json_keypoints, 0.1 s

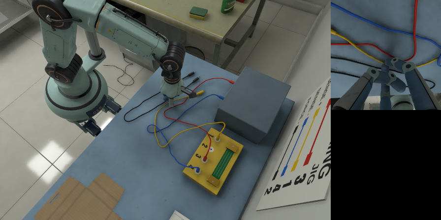R 448 142 22, -3 -5 -100, -49 -87 6, 13, tips 0 28 101, 6 3 146, -8 3 146. Base. Camera 723 -209 744, -33 37 -87, 81 58 -6
{"arm": {"points": [451.1, 148.2, 142.3, 456.0, 156.9, 21.5, 439.7, 127.8, 23.4], "thumb": [0.0, 28.3, 100.7], "index": [6.4, 2.9, 145.9], "middle": [-8.3, 2.9, 145.5]}, "base": [0.0, 0.0, 0.000]}

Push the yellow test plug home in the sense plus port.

{"arm": {"points": [451.1, 148.5, 142.2, 458.8, 162.3, 21.1, 436.8, 123.0, 23.6], "thumb": [0.0, 28.2, 100.6], "index": [14.6, 8.4, 146.6], "middle": [-15.9, 9.1, 146.5]}, "base": [-0.1, 0.0, 0.000]}
